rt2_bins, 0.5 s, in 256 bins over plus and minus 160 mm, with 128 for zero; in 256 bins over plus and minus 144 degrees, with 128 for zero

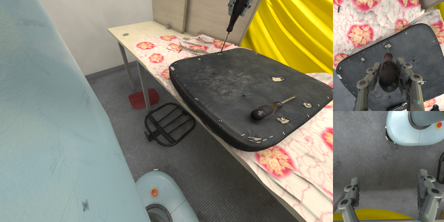R 216 -241 718, 0 0 -100, 0 100 0, 104. L 675 397 977, 3 1 -100, 77 -64 1, 31. Camera 116 63 1078, 35 52 -78, 83 -55 0

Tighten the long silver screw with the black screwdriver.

0 128 128 128 128 128 128 0 129 128 128 128 128 122 201
